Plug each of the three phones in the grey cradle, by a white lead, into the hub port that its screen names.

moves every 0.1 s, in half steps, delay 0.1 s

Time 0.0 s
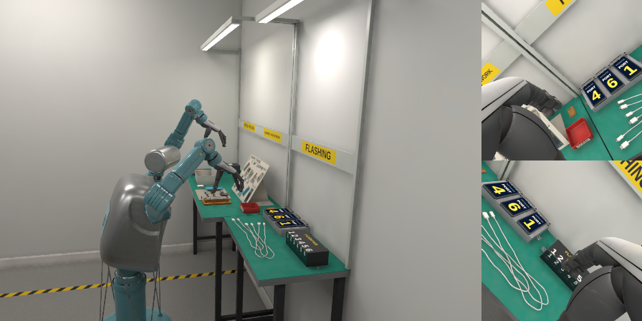C511 R484601611500600500594500534096t515488623i521606624m504606625e422596559 L462566701500600500406500467096t515512623i521394624m504394625e405568732

hold
R500498500 L500498500
R498490498e496490499 L498490498e497492497
R498480498e492478500 L496480499e495482495
R496470499e487466499 L496470499e492474493
R496464501e485456499 L498464498e492468490
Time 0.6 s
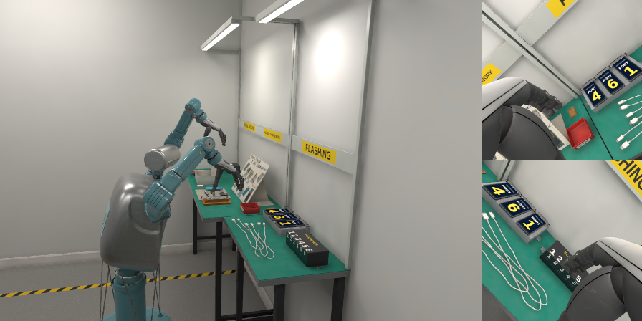C511 R483597610500600500594500534096t515488623i521606624m504606625e420591559 L461563701500600500406500467096t515512623i521394624m504394625e404565730

R498458500e485448499 L498456498500500498500e491462486
R500450498500500498500e484444503 L498448498e488462472
R500446500e485442505 L500446500e486464454
R500452500e486446503 L500452498e487466460
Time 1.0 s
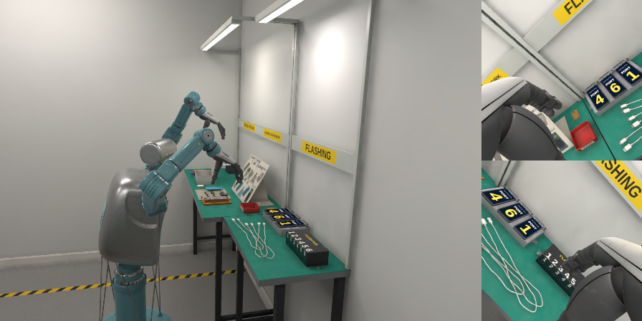C511 R483587610501600500594499534096t515488623i521606624m504606625e417579560 L461552700501600500406501467096t515512623i521394624m504394625e401557724

R500458500e488450501 L500458498e489466470
R500460500e490452500 L500460500e486466466
R500462500e490454500 L502460500e486466464
R500460500e490452500 L502458500e484464467
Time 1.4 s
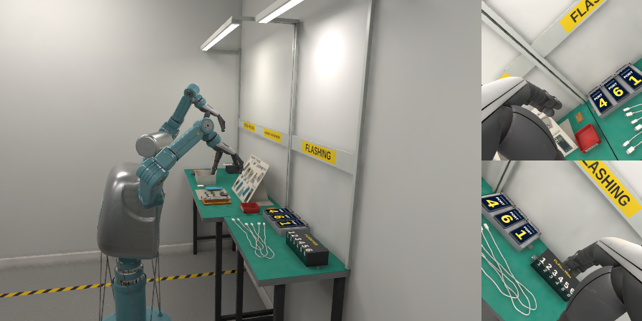C511 R483578610501600500594499534096t515488623i521606624m504606625e415568560 L461543700501600500406501467096t515512623i521394624m504394625e398550717

R500452500e488446503 L500452500e484460475
R500450500e488444503 L496446499502500498500e483456487
R500452500e490446502 L491446496e484454493
R500456500e490448502 L487442495502500500500e482452494
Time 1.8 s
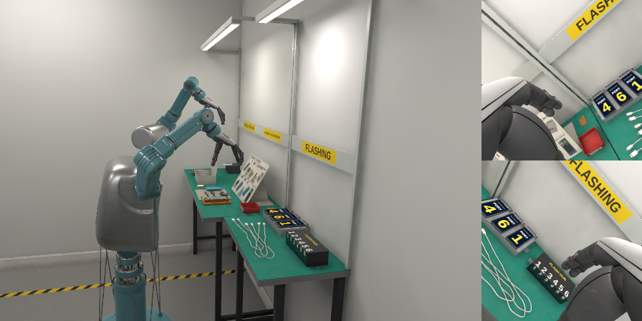C511 R482568610501600500594499534096t515488623i521606624m504606625e413556561 L460533700503600500406503467096t515512623i521394624m504394625e395540713

R502456500e490448502 L482438492502498500500e478450493
R500454500e493448504 L477436491502498500500e478450493
R500454500e493448504 L477436491502500500500e478450493
R502454502e492448502 L479438490502500500500e478450493
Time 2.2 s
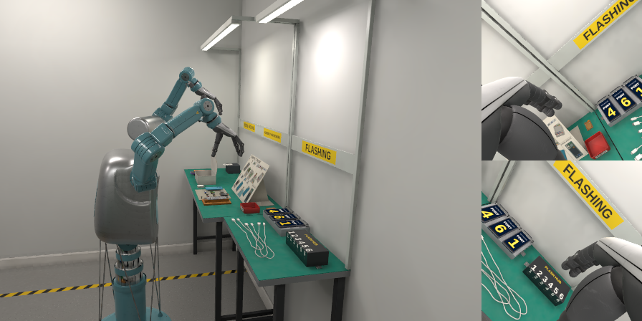C511 R482558610501600500594499534096t515488623i521606624m504606625e411545561 L455521699505600501406505467096t515512623i521394624m504394625e390529711

R502456502e494450501 L479438490502498500500e480450492
R500454500e495450503 L479438490502498500500e478450493
R500452500e495448503 L480436492502500500500e478450495
R500454502e495448503 L482436492502500500500e480450494
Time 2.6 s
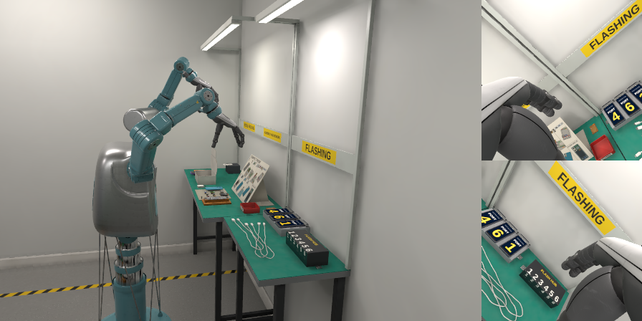C511 R483549610501600500594499534096t515488623i521606624m504606625e410534562 L451508697508600502406509467096t515512623i521394624m504394625e386518710

R502456502e495450503 L482440494502500500500e482450494
R502456500e497450503 L484440491502498500500e482452494
R502454500e497450503 L484440491502498500500e482452494
R502456500e497452503 L484442491e485452495
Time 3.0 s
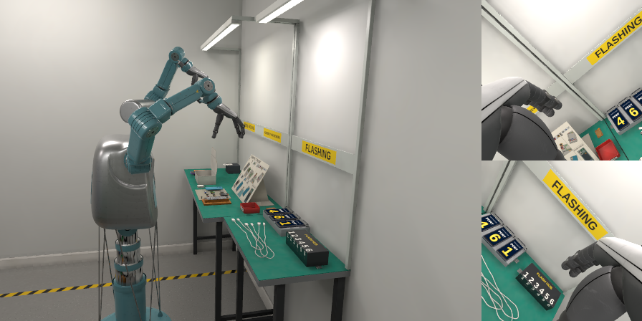C511 R483539610501600500594499534096t515488623i521606624m504606625e409523562 L447495696511599503406512467096t515512623i521394624m504394625e382507708

R500462502500500502500e498454500 L487450495500500502500e489454496
R502470502e498460498 L491458496500500502500e495456503
R502478500e500472498 L495470497e497468503
R502488500e500486498 L498482498e496486501
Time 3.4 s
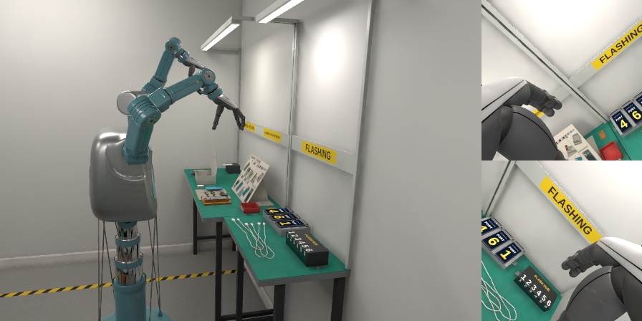C511 R483531611500600500594500534096t515488623i521606624m504606625e409514562 L444486694511599504406512467096t515512623i521394624m504394625e380498708

L498494498e498498498
Le498502500
hold
hold
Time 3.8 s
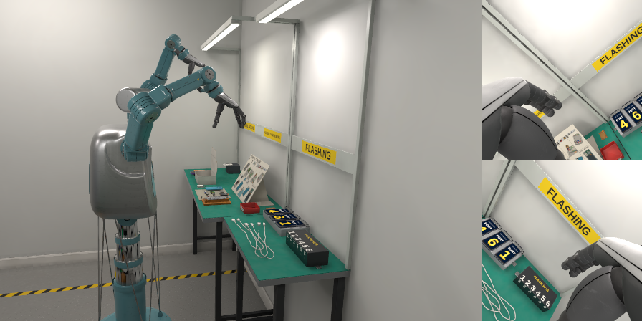C511 R484531611500600500594500534096t515488623i521606624m504606625e409513562 L444484694511599504406512467096t515512623i521394624m504394625e380497708

hold
hold
B502496499
B506489499
B511482498
